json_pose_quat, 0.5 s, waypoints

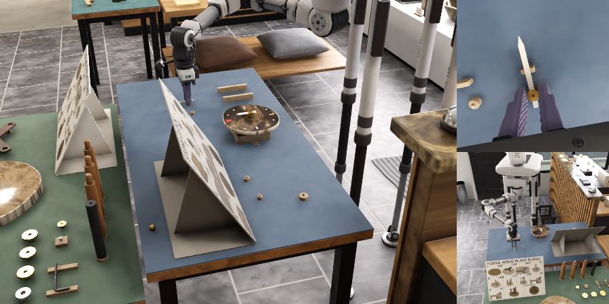R 722 65 24, -1 0 -100, 28 -96 0, 15. Base. Camera 501 1720 834, 4 -85 -53, -100 -3 -3
{"arm": {"position": [0.722, 0.065, 0.024], "rotation": [0.001, -0.990, -0.140, 0.006], "gripper": 0.015}, "base": [0.000, 0.000, 0.000]}

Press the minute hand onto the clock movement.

{"arm": {"position": [0.719, 0.067, 0.054], "rotation": [0.000, -0.990, -0.140, 0.005], "gripper": 0.000}}
